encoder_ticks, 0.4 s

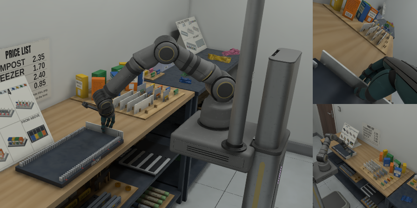R joints -36 52 -9 88 -37 56 148, 509 115 42, 20 1 -98, 2 -100 0, 16, tips 13 25 104, 18 53 105, 4 54 105. Torso joints 579. Base. Camera -327 1377 757, 40 -84 -36, -89 -45 6
1640,2635,1943,3052,1627,2690,3727,16,13,25,104,18,53,105,4,54,105,579,0,0,2048

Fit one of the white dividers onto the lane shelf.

1640,2636,1943,3052,1627,2690,3727,0,12,38,103,18,41,103,4,42,103,579,0,0,2048
